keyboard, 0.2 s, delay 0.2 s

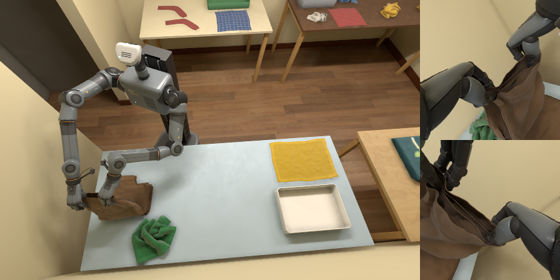R -662 1094 190, 3 95 -31, 9 -31 -95, 0, tips 17 36 125, 24 52 125, 6 51 126, -13 47 121. L -524 1058 211, -11 94 -32, 31 34 89, 0, tips 17 -42 121, 25 -58 125, 6 -58 125, -13 -51 121. Base. Camera 1329, 0 88 47, 100 0 0

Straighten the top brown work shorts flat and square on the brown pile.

R> a1 f3 w7 k1 L> a1 f3 w9 k1
